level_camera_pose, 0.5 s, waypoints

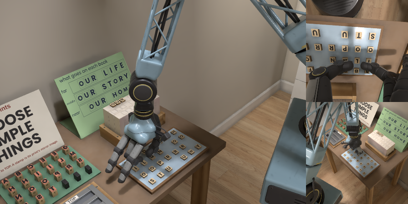R -44 788 841, -2 100 -3, -70 -3 -71, 17, tips 0 -21 158, 30 124 157, 0 19 160, -30 124 157. Camera 1608, -1 56 83, 100 2 0
R489697460498600497430497429017t500500500i500500500m500500500r500500500

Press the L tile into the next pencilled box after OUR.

R488702460498600497430497429017t500501500m500499500
